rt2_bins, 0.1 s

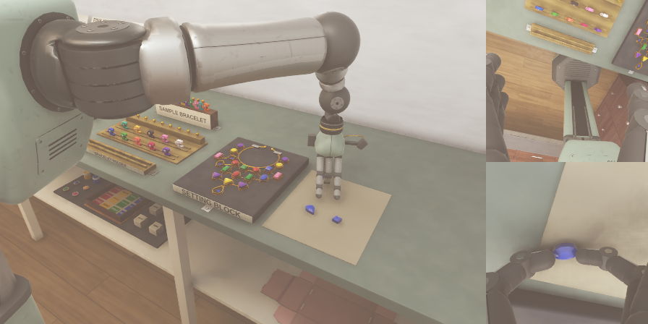R 563 -486 6, -6 -2 -100, -98 -19 6, 19, tips 0 -21 129, 23 98 133, 0 16 130, -23 101 131. L 542 142 495, 0 0 -100, 0 -100 0, 126, tips 0 76 145, 23 -74 147, 0 -74 147, -23 -74 147. Base. Camera -313 -558 589, 80 29 -53, 33 -94 -1

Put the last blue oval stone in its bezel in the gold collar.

0 128 129 131 128 128 128 247 128 128 128 128 128 128 128 128 128 128 128 128 128 128 128 128 128 128 0 128 128 128 128 128 128 128 128 128 128 128 128 128 128 128
